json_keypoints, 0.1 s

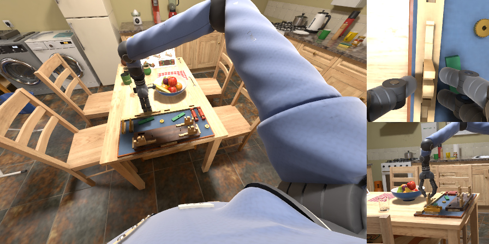R 802 61 101, -3 0 -100, -100 0 3, 26, tips 0 -25 177, 15 23 178, -15 23 178. Base. Camera 133 -22 670, 63 -16 -76, -25 -97 0
{"arm": {"points": [805.9, 61.1, 221.2, 825.0, 60.9, 100.6, 779.2, 61.0, 102.0], "thumb": [0.0, -24.9, 176.8], "index": [15.2, 23.5, 178.3], "middle": [-15.2, 23.5, 178.2]}, "base": [0.0, 0.0, 0.000]}

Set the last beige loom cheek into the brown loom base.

{"arm": {"points": [806.0, 61.4, 194.9, 825.7, 61.3, 74.3, 779.2, 61.4, 75.6], "thumb": [0.0, -25.4, 176.8], "index": [15.2, 23.6, 178.3], "middle": [-15.2, 23.6, 178.2]}}
